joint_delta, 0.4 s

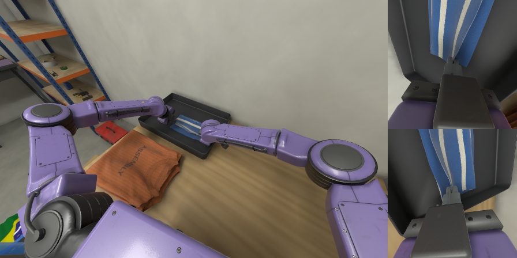R joints 101 -3 64 79 -91 -62 26, 564 130 849, 51 18 -84, 86 -14 49, 2. L joints 113 64 49 97 -83 -49 -51, 604 360 850, 48 -8 -87, -86 14 -49, 2. Torso joints 692. Base. Head 22 48. Camera 123 30 1406, 62 25 -74, 38 -93 0

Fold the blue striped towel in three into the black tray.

R496498498502506501502502 L500508494509495499502501 B500500500 E499500
